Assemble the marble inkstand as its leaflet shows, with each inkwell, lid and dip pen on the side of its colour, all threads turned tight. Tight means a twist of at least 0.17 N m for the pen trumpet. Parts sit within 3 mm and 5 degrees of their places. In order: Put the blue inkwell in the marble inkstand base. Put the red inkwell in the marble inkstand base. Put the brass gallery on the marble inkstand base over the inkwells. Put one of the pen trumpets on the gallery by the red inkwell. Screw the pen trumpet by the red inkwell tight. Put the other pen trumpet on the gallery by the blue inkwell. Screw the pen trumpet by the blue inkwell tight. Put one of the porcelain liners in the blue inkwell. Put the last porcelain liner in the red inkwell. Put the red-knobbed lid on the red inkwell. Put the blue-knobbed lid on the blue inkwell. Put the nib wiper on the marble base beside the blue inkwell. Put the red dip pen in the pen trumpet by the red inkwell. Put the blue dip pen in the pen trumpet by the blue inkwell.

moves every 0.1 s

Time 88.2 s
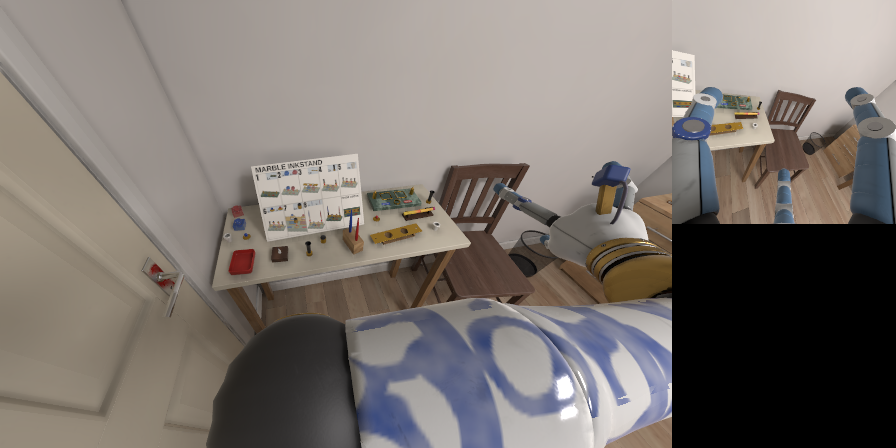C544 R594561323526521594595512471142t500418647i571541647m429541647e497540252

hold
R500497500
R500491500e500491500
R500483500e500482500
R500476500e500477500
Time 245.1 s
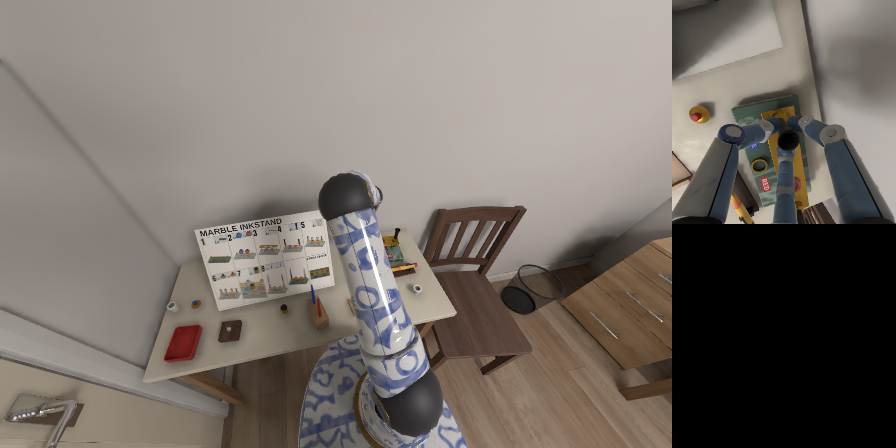C544 R517669399481596519564497577010t500488646i512506647m490509646e506561324

R500499497489558512500
R499499497489558512500e484508499
R499499497488558512500
R499499497488559513500i485497492
R499499498489559513500
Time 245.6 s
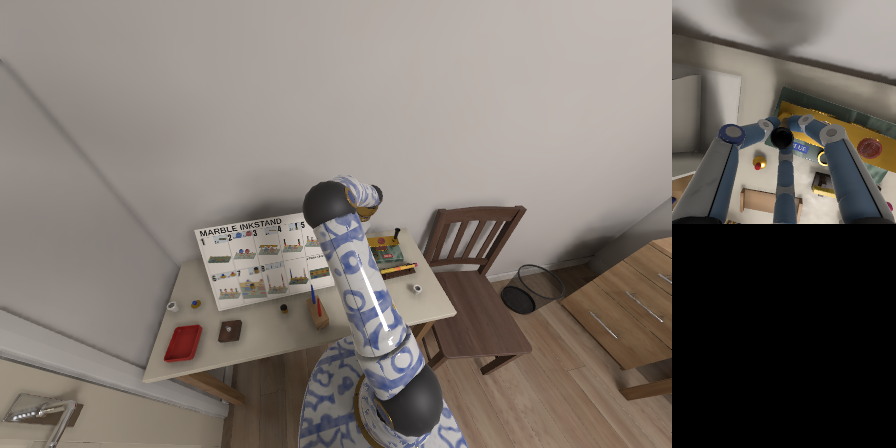C544 R517669399481596519595523480010t500486647i512505647m491508645e499565324

R498499498489559512500e486508499
R498499498488558512500t500510495i486498493m505487495
R498499498488558512500
R498499498489558512500
R497499498489558512500i488495494m508492495e489509500
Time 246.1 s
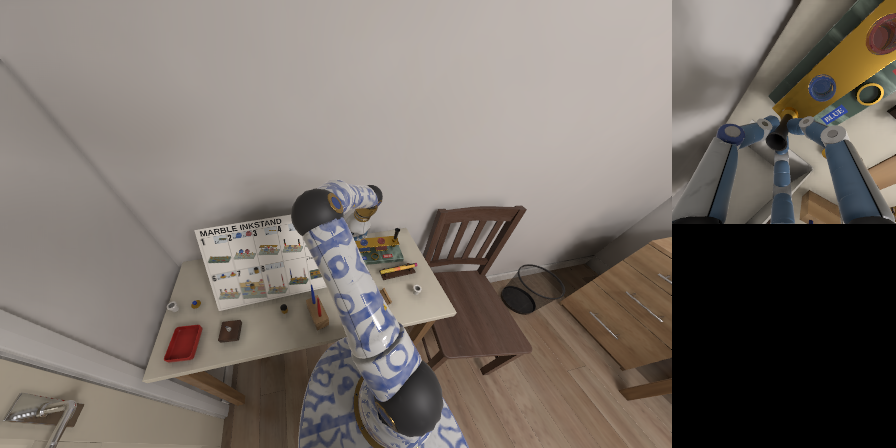C544 R517669398481596519521523405011t500485648i509507646m487503646e493570324

R497499499489554512500
R497498499493535508500i490495495m510495495
R498499499
hold
Ri490494495
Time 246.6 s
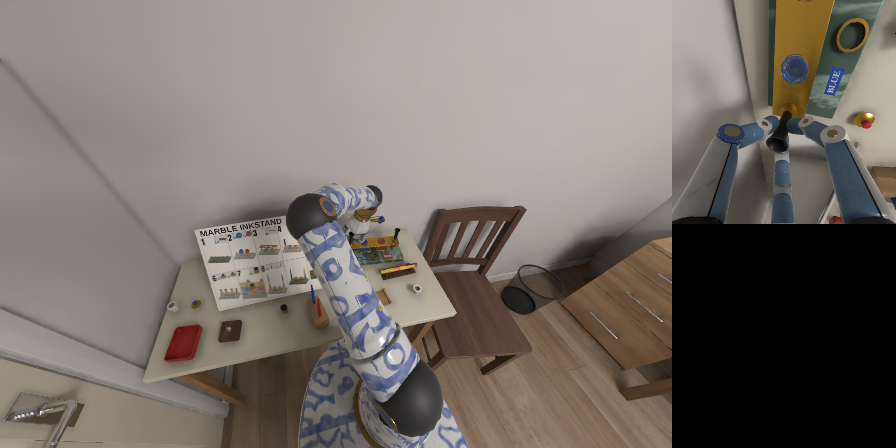C544 R517669398481596519469512406011t500485648i509507646m488504646e490572324

R498499499501496500500t500508496i493495496m507496496
R498499499504478496500t500503499i497498499m502498499
R498499499508457492500t500499500i500501500m499500500e505495499
R498499500510446489500t500499500i501501500m499501500
R499499500511444489500t500499499i501501499m498502500
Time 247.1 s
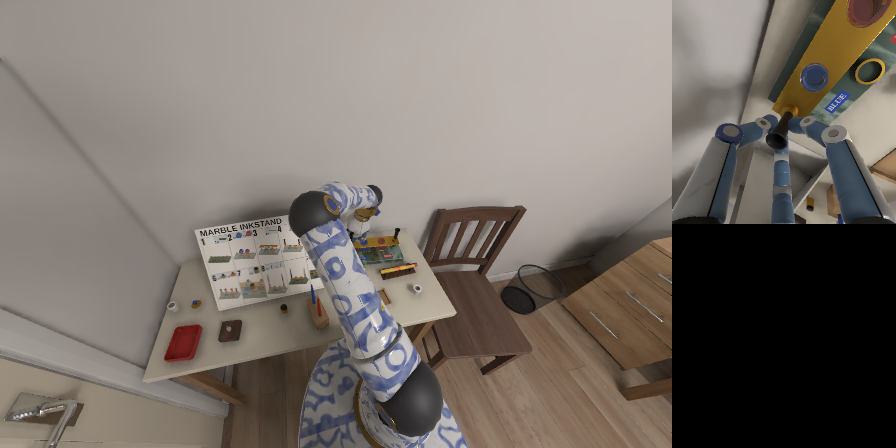C544 R517669398481596519519522404014t500483648i511509647m487503646e492570324

R499500500511443489500t500498499i502500499m497502500e509491499
R500500500511445489500t500495499i504500499m495504500
R500500500511445489500t500496500i506500500m496504500
R500499500511445489500t500498499i506499500m498504500e511492500
R501499500511446489500i505499500
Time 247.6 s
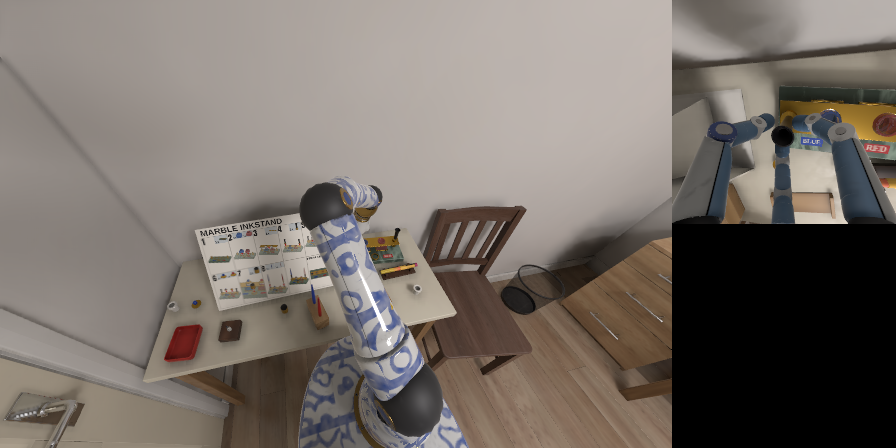C544 R516669398481596519593524473024t500479647i517510646m482508646e498566324

R500500500511445489500t500501499i501500500
R501500500510446489500t500501500m500501500e512494501
R501500500510446489500
R500499500511445489500
R501499500511446489500e513494500
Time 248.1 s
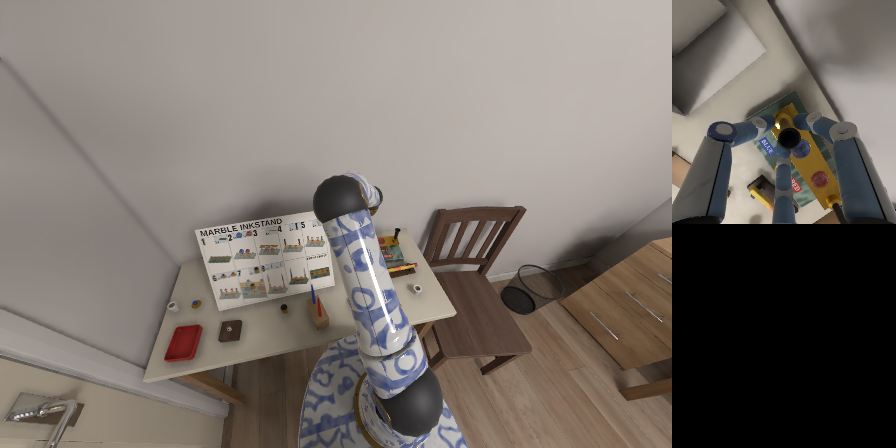C544 R517669398481596520574501568025t500480646i518510646m483510646e505561324

R500499500510445489500
R499500500510445489500
R500500500511445489500
R501500500511446489500e513495500
R500500500511445489500
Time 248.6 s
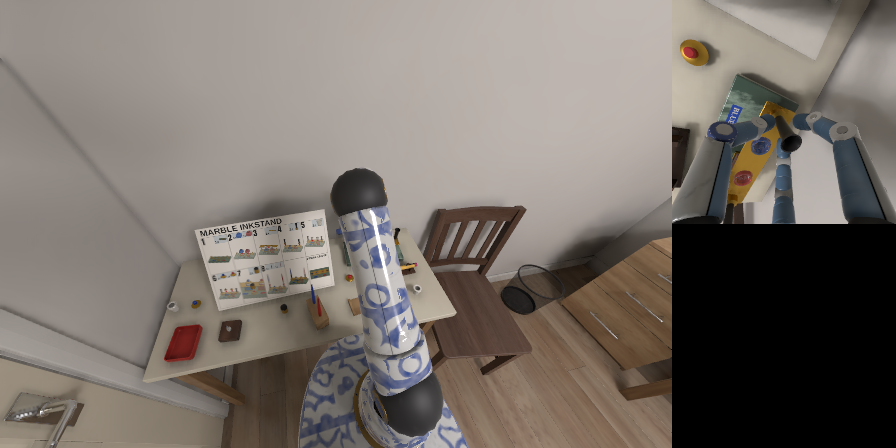C544 R517669398480596520481477595025t500480646i518510646m483510646e512559324

R500499500510445489500
R501499500510446489500
R501500500511446489500
R500500500511446489500e513497500
R500499500511446489500
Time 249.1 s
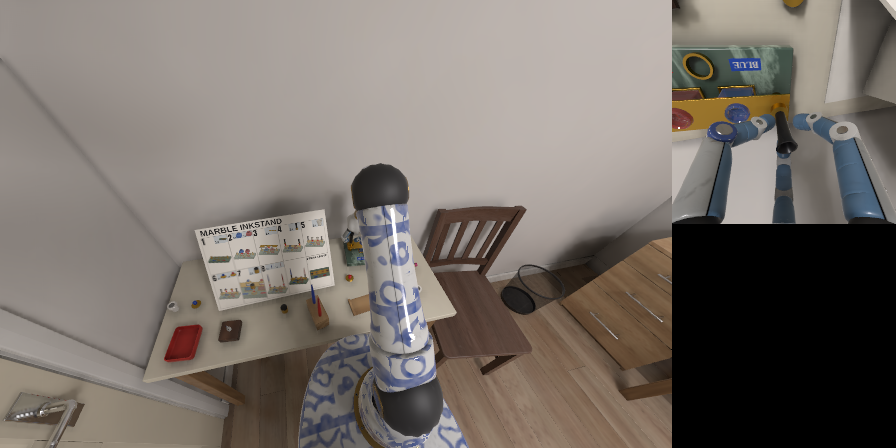C544 R517669398480596519407475527025t500480646i518510646m483510646e520557324

R500500500510446489500
R501500500511445489500
R500500500511445489500
R500499499510450489500e511499500
R500499500506468493500
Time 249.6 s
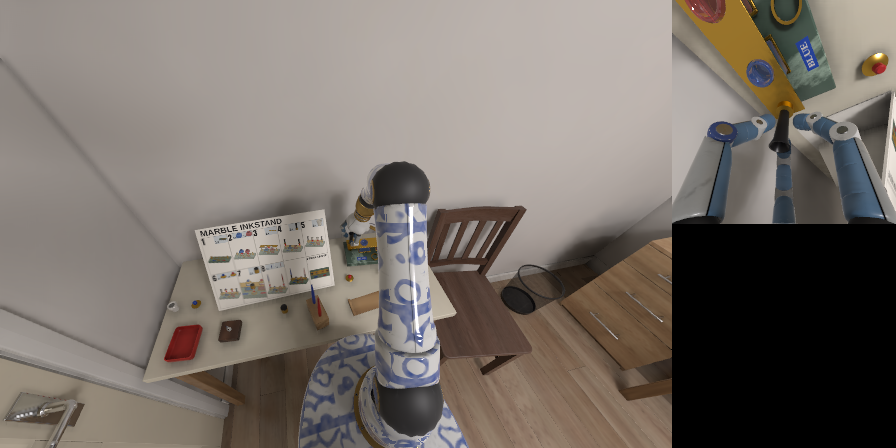C544 R517669398480596519425498434025t500480646i518510646m483510646e528556324

hold
hold
hold
Rt500505500i497498500m504498500
hold
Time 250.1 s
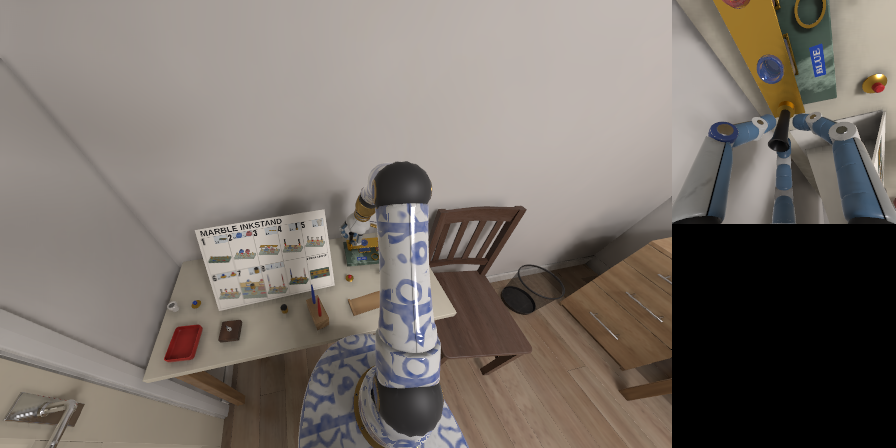C544 R517668398480596518432500426022t500482647i517509646m484509647e529556324

Rt500505500i497498500m504498500
Rt500501500i496498500m504498500
R500500500t500499500m504498500
Ri496498501m505497500
Ri496498501m500500499
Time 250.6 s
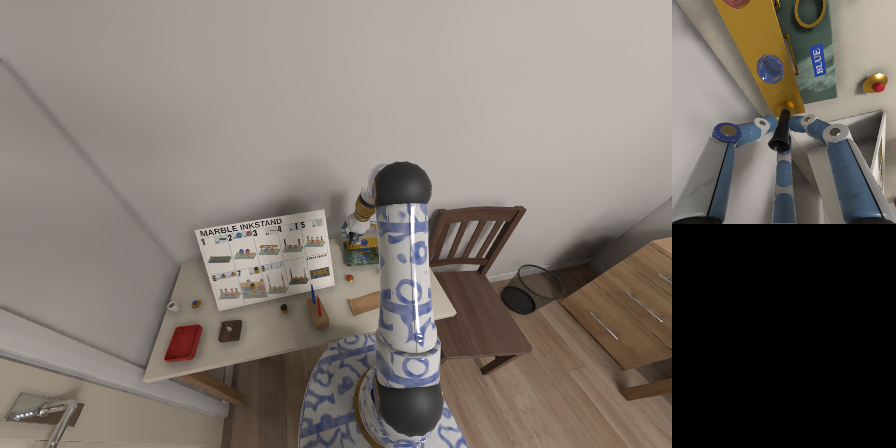C544 R517668398480596518432500426015t500483647i512507647m488507648e529556324

Ri496498500m499500499
Rt500502499i498499499m503498499
Rt500505498i495497497m508496497
Rt500508497i491495495m512493495
Rt500506497i492495495m510494495
R500500500498512502500
R500500500495535506500
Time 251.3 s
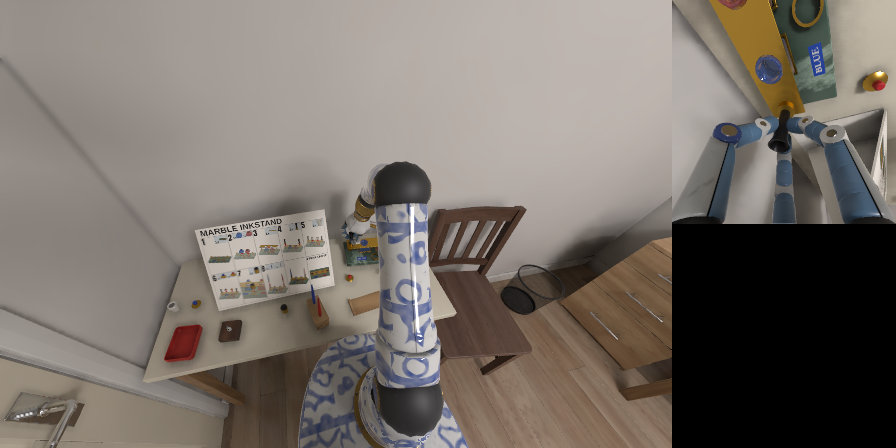C544 R516669398481596518428499431011t500484646i510506646m489507647e528556324

R499500500492552509500t500506498
R499499499490558511500t500507497i491496495m510492494
R500499500489558512500t500508497i489497495m510490494e480503499
R500500499489557513500m510489493
R500500499490558513500m510488493
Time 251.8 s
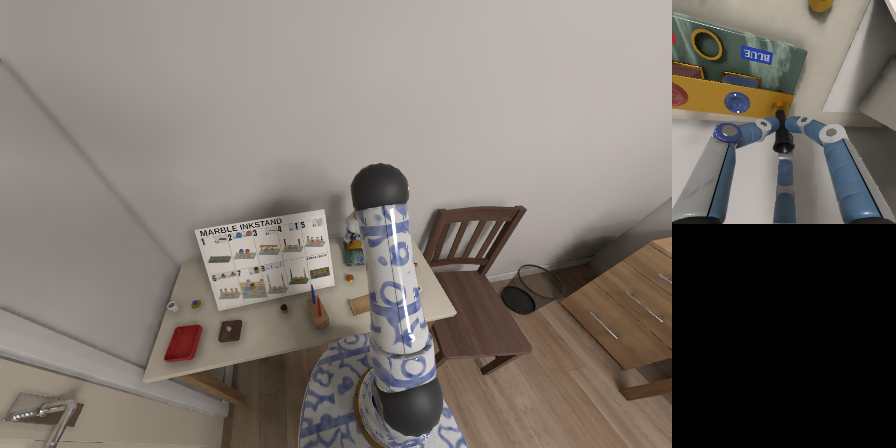C544 R516668398482596520406477526010t500485646i510504646m490509647e519556323

R500500499489559512500i489498495
R500500499489557512500m510487492e481504500
R500500498489558513500
R500500498490558513500
R500500498490558512500i488497493m510486492
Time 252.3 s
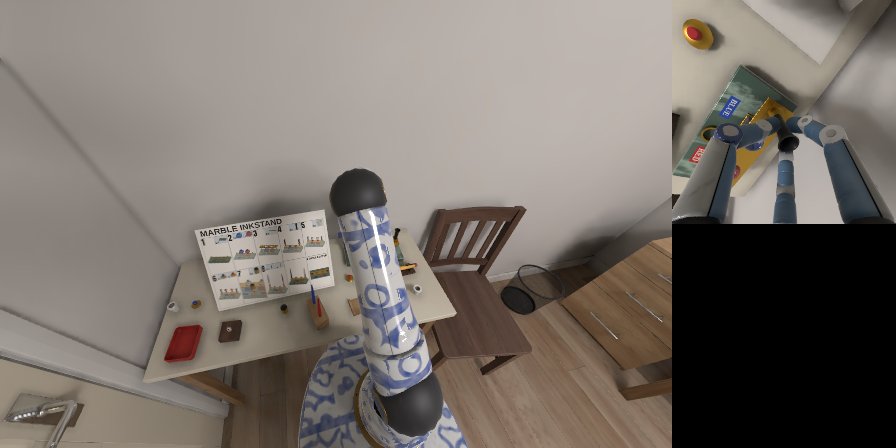C544 R516669399482596520486477596010t500486646i510506647m490509647e511559323

R499499498489558512500e482507499
R499500497489558513500
R499500497489558513500t500505498i486497493m509485493
R499499497489557513500
R498499497490557513500e484508499
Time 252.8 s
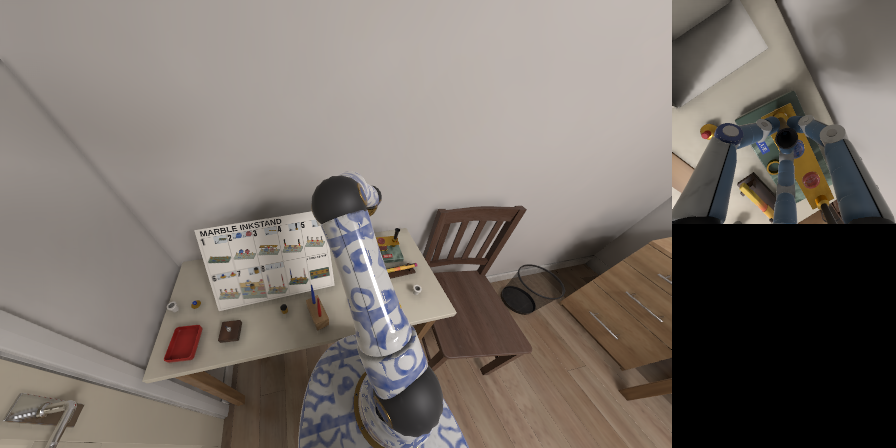C544 R517669399482596520581503558011t500486646i511506647m491509646e503562323

R498500497490557512500t501506497m507484493
R497500497489557512500
R497500498489558513500
R497500498490558513500t501507496i485497492m506486494
R496500498490558513500e487509500
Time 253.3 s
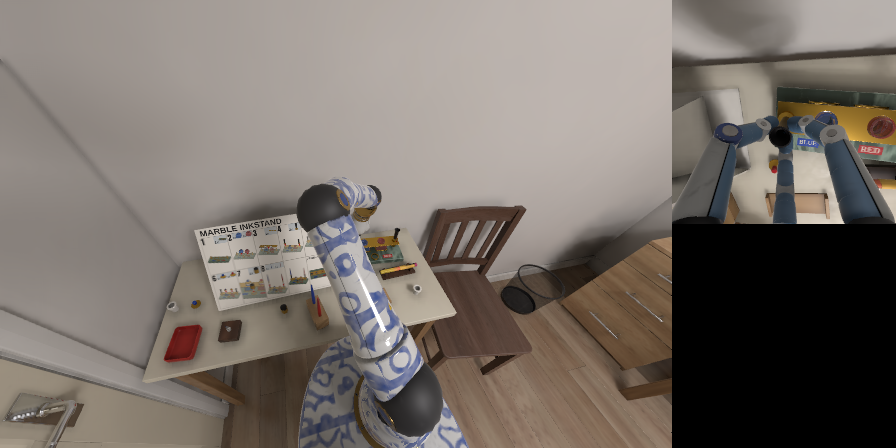C544 R517669399483596520586525456011t500484647i511506647m491507646e495567323

R496500498489558513500e487510500
R496500499489558513500t501509496i487497494m506488495e489510500
R497500499490557513500e490509500
R497500499490558513500t501509496i489495494m508490494
R497500499491546510500
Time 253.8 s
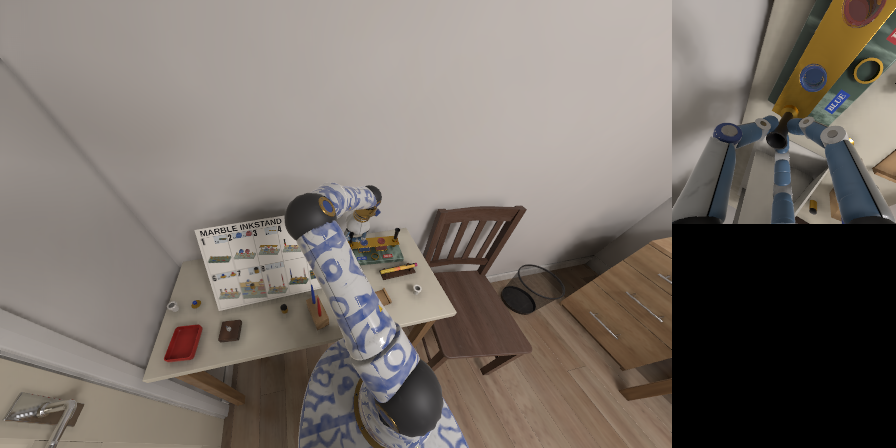C544 R517669398482596520495520402011t500484647i509507646m488503647e490572324

R497500500495522505500t501509496m510492494
hold
Rt501509496i491495495m510493494
hold
Rt501505498i495497498m505496497
Rt500499500i499500500m500499500
Ri500501500m499500500
Rt500498500i501501500m498501500
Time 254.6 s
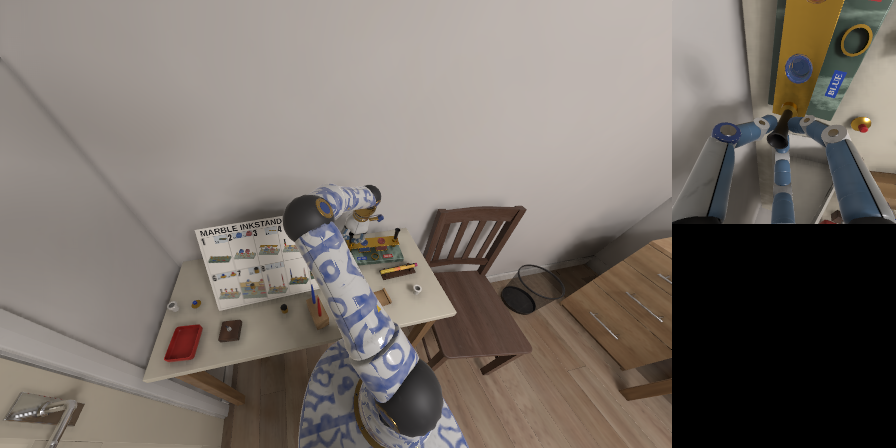C544 R517669398482596519475515404014t500482647i512508647m488504647e489573324

Rt500498499i501501499m498501499
Rt500497500i501501499m497502500
Rt500492500i508505500m491506500
Rt500491500i513507500m490508500
Rt500494500i511505500
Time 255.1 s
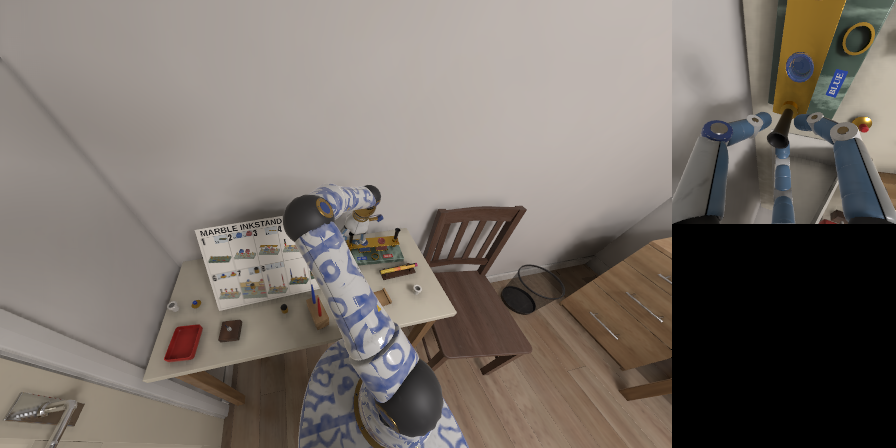C544 R516669398482596519476515404033t500474647i520513646m480510646e489573324

Ri506502500
Rm498502500
hold
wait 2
R500495499
R500487499
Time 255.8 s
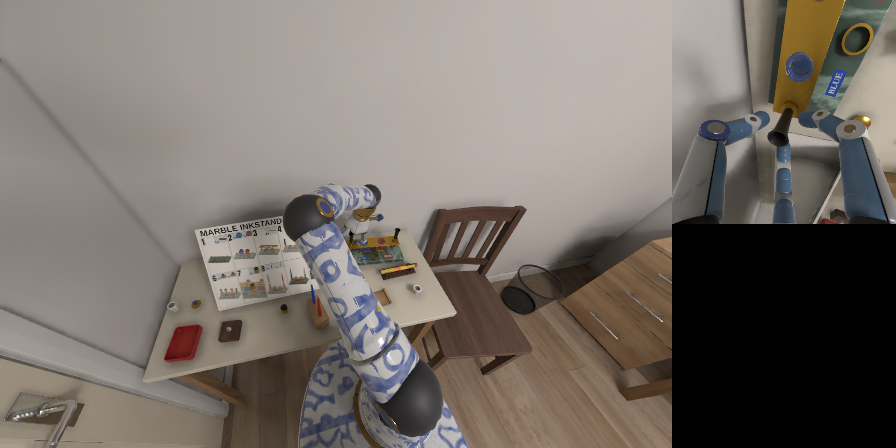C544 R516668398482596519476515404039t500473647i524514646m477513646e489572324

R500475499501497499500
R501463500502491498500
R501461499503480495500e504483488
R501472496504466492500e505486490
R501483495505455490500e507487492
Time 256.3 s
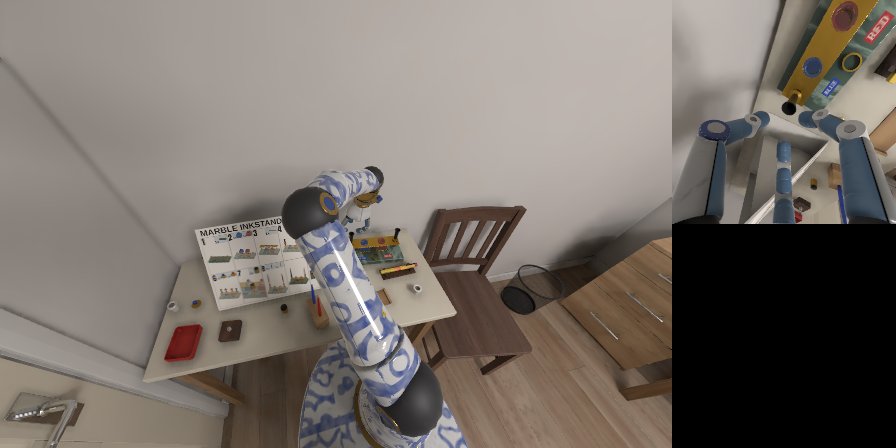C544 R517651397483597519515521403039t500473647i524514646m477513646e491564318

R502490494506451489500e509487493
R502494493506450489500e509487493
R502496492506450489500e509488493
R502497492505449490500e510488494
R502499492505448490500e511489495
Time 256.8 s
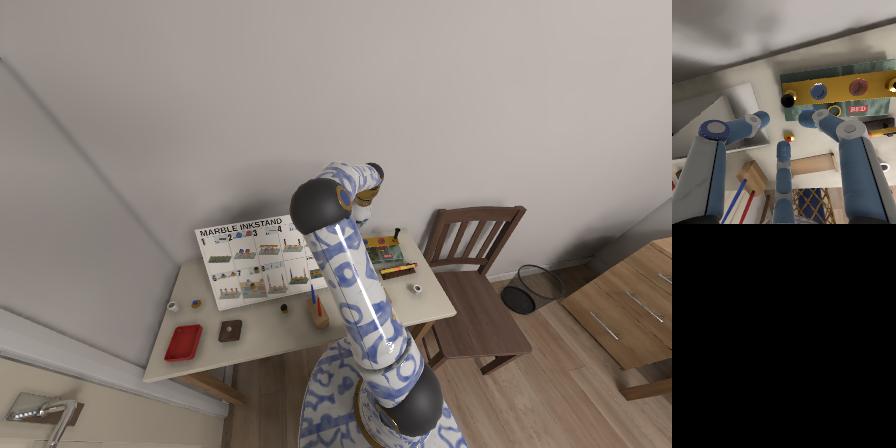C544 R518649393486598516589519458039t500473647i524514646m477513646e496557314

R502500492505447490500e511489495
R502501492505447490500
R502501493504448491500
R502502494504448491500
R502503494503449492500
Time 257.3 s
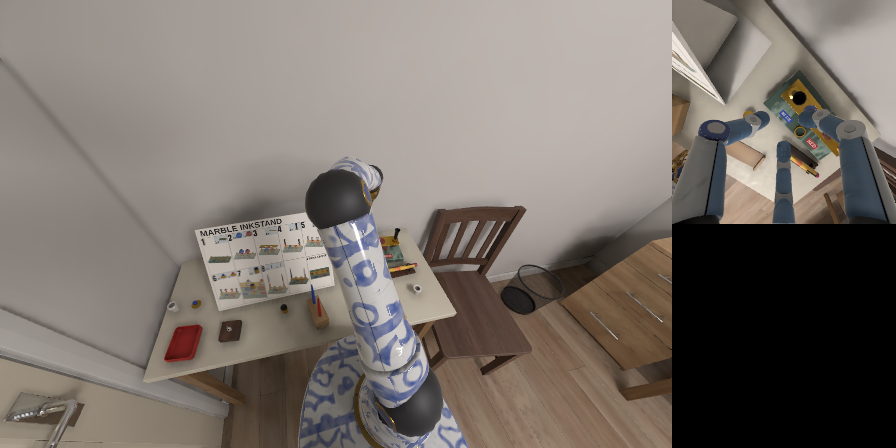C544 R518650389489599513586503551039t500473647i524514646m477513646e503552312

R501505495503449492500
R500505497503449492500e508498501
R500506498503447492500e508499503
R500506500502447493500e510500505
R500506502502446493500e510501507
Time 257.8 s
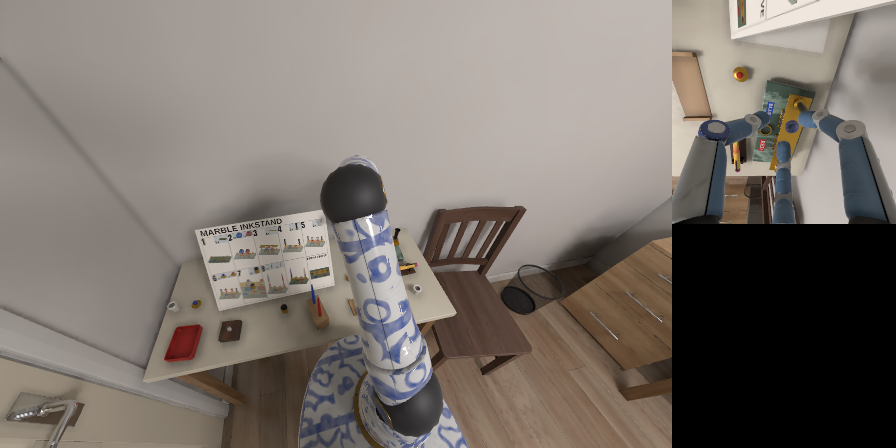C544 R519653388492599509507491599039t500473647i524514646m477513646e508550313

R499506504501447494500e510502507
R499506504501448494500e510503508
R499506505501449495500e509503508
R498505505501448495500e509504508
R498504506501448495500e509504508
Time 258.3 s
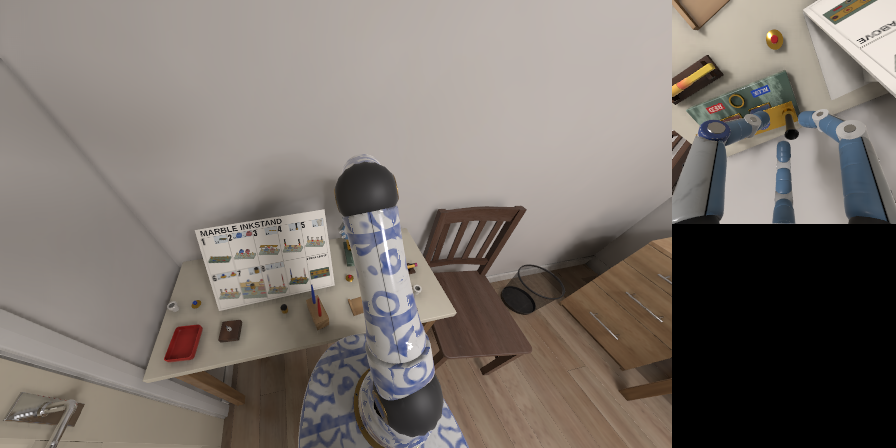C544 R518656390494600506428492569039t500473647i524514646m477513646e513552317

R499505507500447495500
R499505507500447496500
R498505508500447496500
R498504508499447496500
R498504509499447497500
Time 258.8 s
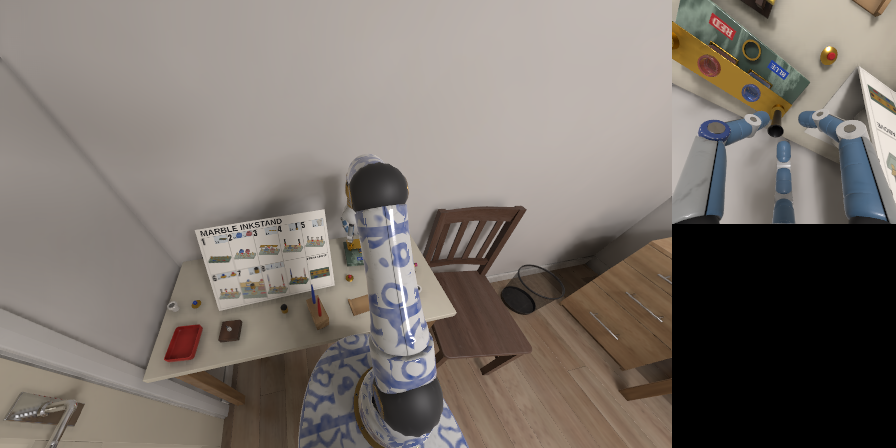C544 R517659394498600501405499468039t500473647i524514646m477513646e519555322

R498505510499450498500
R498507509499454498500e504510511
R498513508499462498500
R498520506499475499500
R499525503500487499500
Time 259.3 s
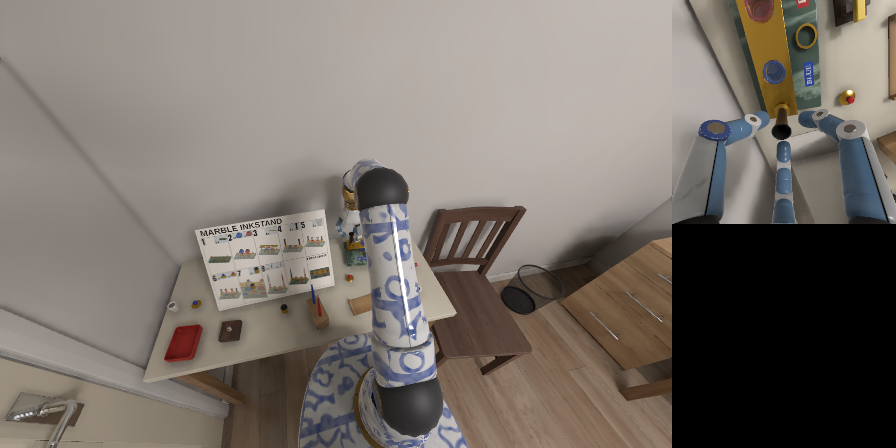C544 R516666398500600499445499416039t500473647i524514646m477513646e522561328

R499528501
R500525500500499500500
R501518500
R500510500
hold
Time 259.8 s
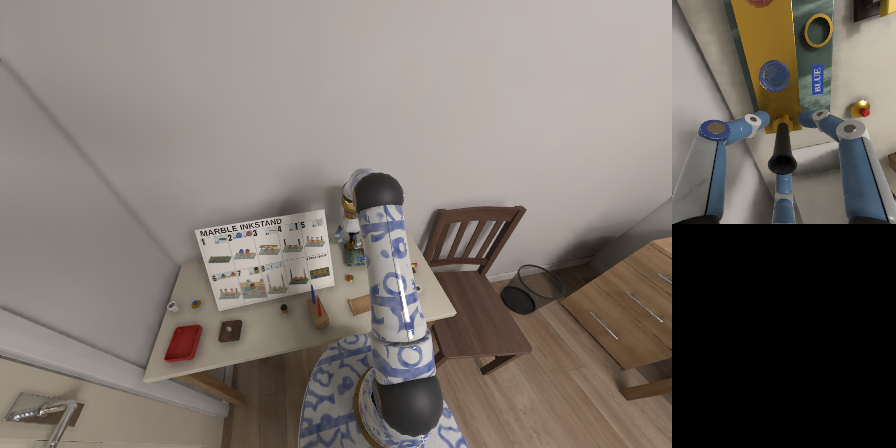C544 R516676399501600499447499415039t500473647i524514646m477513646e522566333

hold
hold
R500502500500500501500
R500505501500500502500
hold
R501502500
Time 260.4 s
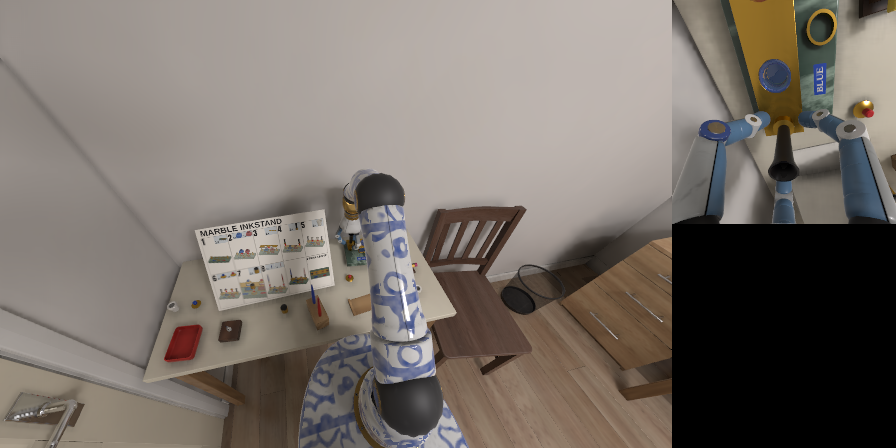C544 R516677399499600499447499415038t500473647i524514646m477513646e522567333

hold
R500501500499500500500
hold
hold
Rt500502500i498499500m502499500
